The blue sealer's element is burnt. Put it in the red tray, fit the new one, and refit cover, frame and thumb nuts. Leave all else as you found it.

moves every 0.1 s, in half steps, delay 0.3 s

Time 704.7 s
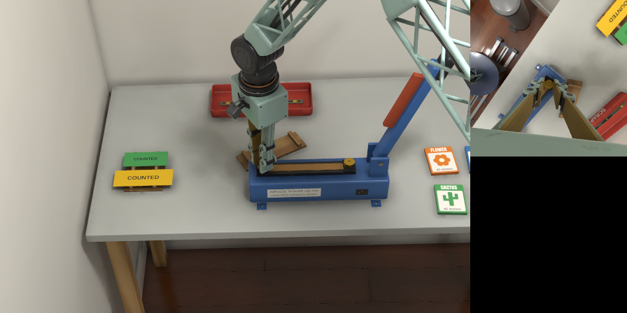C545 R500839582500600500457500590024e551662529

R499500502500578500500
R499500502500578500500
R500500500502570501510
R500498500502540501508
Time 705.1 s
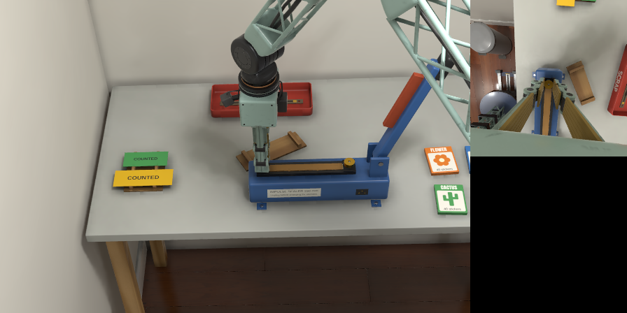C545 R500839582500600500516500599024e551662529

hold
hold
R500502500500488500500
R500502500500458500500
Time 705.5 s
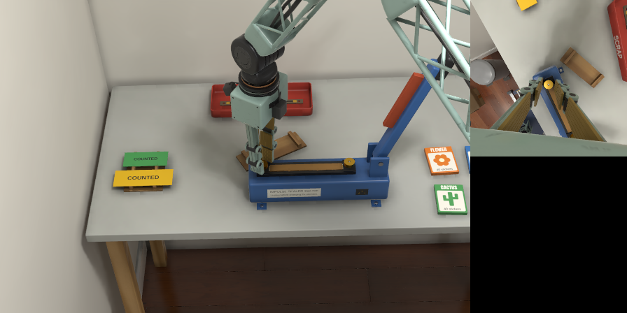C545 R500839582500600500554500584035e551662529

R500500500500432500500
R500500500500422500500
R500500500500420500500
R500500500500420500500
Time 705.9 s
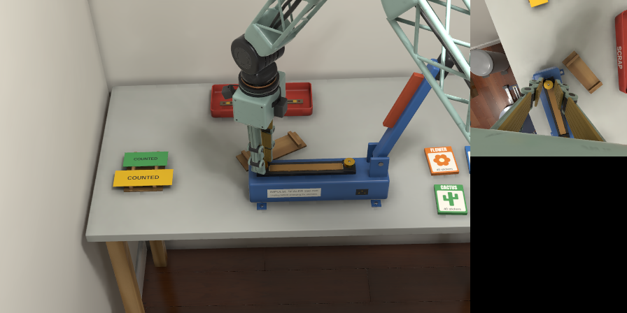C545 R500839582500600500535500594033e551662529

R500500500500422500500
R500500500500422500500
R500500500500420500500
R500500500501420498500
